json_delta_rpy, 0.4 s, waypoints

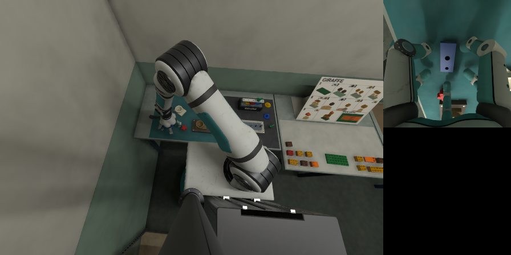R 357 363 804, 0 0 -100, 58 -81 0, 79, tips 0 -49 147, 48 -17 147, 26 35 147, -30 41 147, -42 -13 147. Base. Camera -1 194 1689, 37 2 -93, 7 -100 0

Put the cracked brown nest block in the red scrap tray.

{"arm": {"position": {"x": 4.0, "y": -49.3, "z": 52.5}, "rotation": {"roll": 0.0, "pitch": 0.0, "yaw": 11.4}, "grip": 0.44, "thumb": {"thumb_x": 0.0, "thumb_y": 5.3, "thumb_z": -0.5}, "index": {"index_x": -6.0, "index_y": 2.9, "index_z": -0.4}, "middle": {"middle_x": -1.3, "middle_y": -1.3, "middle_z": -0.8}, "ring": {"ring_x": 3.1, "ring_y": -4.0, "ring_z": -0.6}, "little": {"little_x": 2.2, "little_y": 0.4, "little_z": -0.4}}}
